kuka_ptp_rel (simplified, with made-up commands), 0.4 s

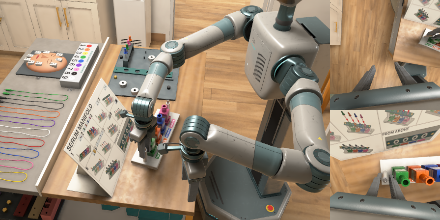R joints 82 -15 -89 50 -97 87 -74, 651 196 81, 0 1 -100, -66 -75 0, 30. L joints 104 70 -89 96 -84 104 -154, 554 520 277, 0 0 -100, 0 -100 0, 71. Torso joints 758. Base. Camera 754 1086 1181, -15 -71 -69, -98 19 2

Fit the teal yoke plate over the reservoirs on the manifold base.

R: PTP_REL {A1 3.25, A2 1.41, A3 1.66, A4 2.92, A5 1.94, A6 2.94, A7 0.81}
L: PTP_REL {A1 0.01, A2 0.01, A3 0.00, A4 0.05, A5 0.00, A6 0.00, A7 0.03}
